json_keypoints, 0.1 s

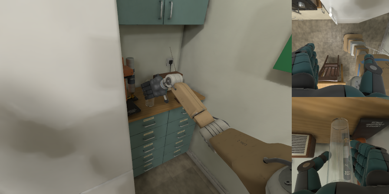R 797 -403 157, 80 12 -59, -15 99 1, 61, tips 0 -46 180, 43 41 183, 14 41 183, -14 41 183, -43 41 183. L 281 338 459, 0 0 -100, 0 -100 0, 156, tips 0 97 180, 43 -93 183, 14 -93 183, -14 -93 183, -43 -93 183. Camera 103 -39 577, 77 -37 -52, -43 -90 0
{"right": {"points": [701.7, -417.4, 228.3, 803.4, -442.6, 157.2, 791.4, -362.4, 157.8], "thumb": [0.0, -45.6, 179.6], "index": [42.7, 41.3, 183.4], "middle": [14.2, 41.4, 183.4], "ring": [-14.2, 41.2, 183.4], "little": [-42.7, 41.2, 183.4]}, "left": {"points": [280.9, 337.8, 578.9, 280.6, 249.7, 458.9, 280.8, 426.1, 459.0], "thumb": [0.0, 96.6, 180.2], "index": [42.7, -93.4, 183.4], "middle": [14.2, -93.4, 183.4], "ring": [-14.2, -93.4, 183.4], "little": [-42.7, -93.4, 183.4]}}

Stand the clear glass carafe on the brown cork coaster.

{"right": {"points": [695.5, -462.1, 227.0, 794.1, -490.3, 156.5, 790.6, -424.3, 156.2], "thumb": [0.0, -18.8, 173.4], "index": [42.7, 27.4, 180.5], "middle": [14.2, 27.5, 180.5], "ring": [-14.2, 28.4, 180.5], "little": [-42.7, 28.4, 180.5]}, "left": {"points": [280.5, 337.5, 579.0, 280.3, 249.4, 458.9, 280.5, 425.8, 459.1]}}
